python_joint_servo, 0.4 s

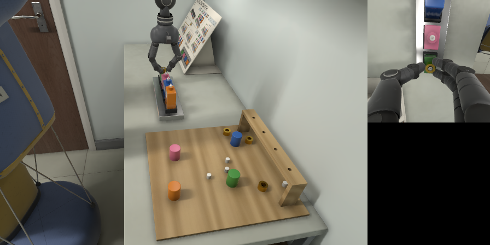R joints 132 -12 -108 91 -62 40 1, 595 331 89, -1 -1 -100, -96 -27 1, 16, tips 0 -19 175, 15 17 177, -15 21 177. Torso joints 464. Base. Camera 739 -586 531, -4 78 -62, 99 9 5
arm.servo_j([2.295, -0.204, -1.887, 1.587, -1.074, 0.702, 0.009])
arm.gripper.move(0.016)
arm.move_thumb(0.000, -0.019, 0.175)
arm.move_index(0.015, 0.017, 0.177)
arm.move_middle(-0.015, 0.021, 0.177)
torso.move(0.464)
base.move(0.000, 0.000, 0.000)

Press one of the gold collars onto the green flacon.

arm.servo_j([2.308, -0.196, -1.881, 1.586, -1.076, 0.709, -0.004])
arm.gripper.move(0.026)
arm.move_thumb(0.000, -0.025, 0.176)
arm.move_index(0.015, 0.025, 0.178)
arm.move_middle(-0.015, 0.025, 0.178)
